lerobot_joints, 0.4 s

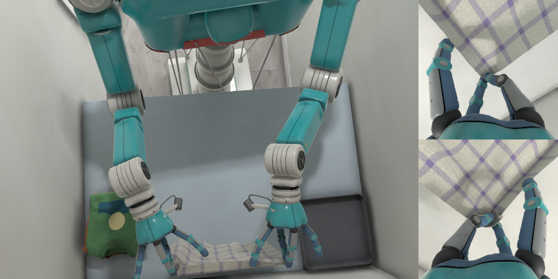R joints 34 5 4 105 14 -60 -5, 644 -206 1178, 94 25 -21, 21 6 98, 0, tips 0 4 121, 75 0 122, 0 10 127, -84 0 118. L joints 48 -1 -22 87 -19 -60 46, 664 41 1178, 97 -12 -21, -23 -17 -96, 0, tips 0 -2 122, 75 0 122, 0 -7 128, -75 0 122. Torso joints 554. Base. Camera 482 -100 1932, -13 2 -99, 16 99 0
{"right_j1.pos": 34.5, "right_j2.pos": 4.5, "right_j3.pos": 4.1, "right_j4.pos": 104.9, "right_j5.pos": 13.6, "right_j6.pos": -60.3, "right_j7.pos": -5.0, "right_grip.pos": 0, "right_thumb_x.pos": 0.0, "right_thumb_y.pos": 4.2, "right_thumb_z.pos": 120.6, "right_index_x.pos": 75.1, "right_index_y.pos": 0.0, "right_index_z.pos": 122.0, "right_middle_x.pos": 0.0, "right_middle_y.pos": 9.8, "right_middle_z.pos": 126.8, "right_ring_x.pos": -83.9, "right_ring_y.pos": 0.0, "right_ring_z.pos": 118.2, "left_j1.pos": 47.6, "left_j2.pos": -0.9, "left_j3.pos": -21.6, "left_j4.pos": 87.2, "left_j5.pos": -19.2, "left_j6.pos": -59.8, "left_j7.pos": 46.0, "left_grip.pos": 0, "left_thumb_x.pos": 0.0, "left_thumb_y.pos": -1.7, "left_thumb_z.pos": 121.6, "left_index_x.pos": 75.1, "left_index_y.pos": 0.0, "left_index_z.pos": 121.6, "left_middle_x.pos": 0.0, "left_middle_y.pos": -7.2, "left_middle_z.pos": 128.0, "left_ring_x.pos": -75.3, "left_ring_y.pos": 0.0, "left_ring_z.pos": 121.6, "t1.pos": 553.7, "forward.pos": 0.0, "left.pos": 0.0, "turn_left.pos": 0.0}

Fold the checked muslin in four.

{"right_j1.pos": 34.3, "right_j2.pos": 4.5, "right_j3.pos": 4.0, "right_j4.pos": 104.8, "right_j5.pos": 13.5, "right_j6.pos": -60.1, "right_j7.pos": -5.0, "right_grip.pos": 0, "right_thumb_x.pos": 0.0, "right_thumb_y.pos": 32.8, "right_thumb_z.pos": 91.1, "right_index_x.pos": 74.8, "right_index_y.pos": 0.0, "right_index_z.pos": 122.0, "right_middle_x.pos": 0.0, "right_middle_y.pos": -38.7, "right_middle_z.pos": 69.7, "right_ring_x.pos": -85.4, "right_ring_y.pos": 0.0, "right_ring_z.pos": 117.6, "left_j1.pos": 47.4, "left_j2.pos": -1.1, "left_j3.pos": -21.5, "left_j4.pos": 87.1, "left_j5.pos": -19.6, "left_j6.pos": -59.5, "left_j7.pos": 46.1, "left_grip.pos": 0, "left_thumb_x.pos": 0.0, "left_thumb_y.pos": -31.8, "left_thumb_z.pos": 90.9, "left_index_x.pos": 75.2, "left_index_y.pos": 0.0, "left_index_z.pos": 121.6, "left_middle_x.pos": 0.0, "left_middle_y.pos": 46.1, "left_middle_z.pos": 68.0, "left_ring_x.pos": -75.0, "left_ring_y.pos": 0.0, "left_ring_z.pos": 121.7, "t1.pos": 554.0, "forward.pos": 0.0, "left.pos": 0.0, "turn_left.pos": 0.0}
